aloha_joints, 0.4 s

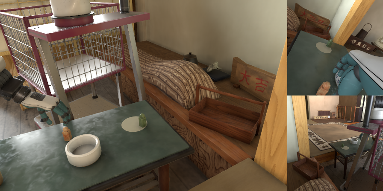R joints 55 75 -18 121 -97 -59 -17, 452 -335 565, 4 16 -99, 71 69 14, 55, tips 14 12 124, 21 82 126, 4 82 125, -12 83 122. Camera 1154 -532 1002, -65 59 -48, 69 72 -6
[0.963, 1.316, -0.315, 2.107, -1.690, -1.027, -0.296, 0.58, 0.014, 0.012, 0.124, 0.021, 0.082, 0.126, 0.004, 0.082, 0.125, -0.012, 0.083, 0.122]

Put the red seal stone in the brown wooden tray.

[0.961, 1.334, -0.305, 2.095, -1.681, -1.023, -0.301, 0.52, 0.015, 0.017, 0.124, 0.021, 0.077, 0.126, 0.004, 0.077, 0.125, -0.012, 0.078, 0.122]
